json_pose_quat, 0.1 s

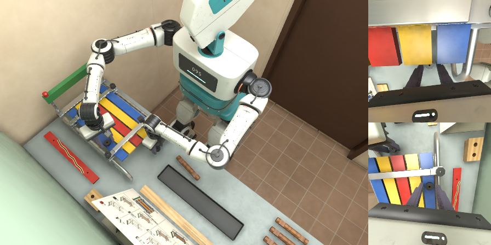R 566 -160 152, 0 0 -100, 98 -19 0, 43. L 403 -13 21, 0 0 -100, -99 -14 0, 43. Base. Camera 714 417 1255, -36 -30 -88, -66 75 2
{"right": {"position": [0.566, -0.160, 0.152], "rotation": [0.001, -0.773, -0.635, -0.002], "gripper": 0.043}, "left": {"position": [0.403, -0.013, 0.021], "rotation": [0.000, 0.754, -0.657, -0.001], "gripper": 0.043}, "base": [0.000, 0.000, 0.000]}

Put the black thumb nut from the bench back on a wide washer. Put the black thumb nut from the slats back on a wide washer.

{"right": {"position": [0.565, -0.160, 0.141], "rotation": [0.001, -0.789, -0.614, -0.002], "gripper": 0.020}, "left": {"position": [0.403, -0.013, 0.019], "rotation": [0.000, 0.757, -0.653, -0.001], "gripper": 0.020}}
